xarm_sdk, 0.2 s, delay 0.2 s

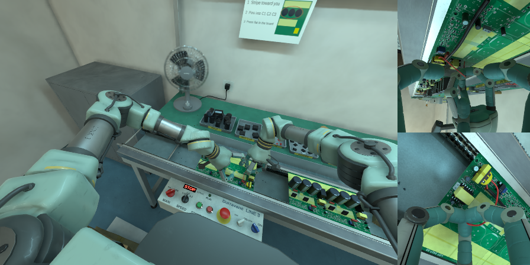R 546 -14 92, -28 8 -96, -19 97 13, 0, tips 0 -3 134, 5 5 134, -5 5 134. L 509 59 136, 30 -60 -74, 60 72 -34, 54, tips 0 36 137, 30 -18 137, -30 -18 137. Base. Head 22 42. Camera 105 76 684, 68 26 -68, 38 -93 3
right.set_servo_cartesian([545.9, -14.3, 92.1, 172.1, -14.9, -167.1])
right.set_gripper_position(0)
right.move_thumb(0.0, -3.4, 133.7)
right.move_index(5.2, 4.6, 133.6)
right.move_middle(-4.9, 4.8, 134.3)
left.set_servo_cartesian([508.7, 58.8, 136.0, -155.7, 35.2, 154.8])
left.set_gripper_position(325)
left.move_thumb(0.0, 35.5, 136.7)
left.move_index(30.2, -17.7, 136.5)
left.move_middle(-30.2, -17.7, 136.5)
base.move(0.0, 0.0, 0.0)
head.move(22.1, 42.1)

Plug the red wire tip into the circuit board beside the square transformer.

right.set_servo_cartesian([546.3, -12.9, 90.8, 172.2, -15.0, -167.1])
right.set_gripper_position(223)
right.move_thumb(0.0, 22.6, 106.7)
right.move_index(-25.3, -14.8, 92.2)
right.move_middle(26.0, -15.2, 91.7)
left.set_servo_cartesian([508.1, 58.7, 135.6, -155.8, 35.1, 154.7])
left.set_gripper_position(327)
left.move_thumb(0.0, 35.7, 136.4)
left.move_index(30.3, -18.1, 136.6)
left.move_middle(-30.4, -18.0, 136.6)
base.move(0.0, -0.1, 0.0)
head.move(22.0, 42.1)
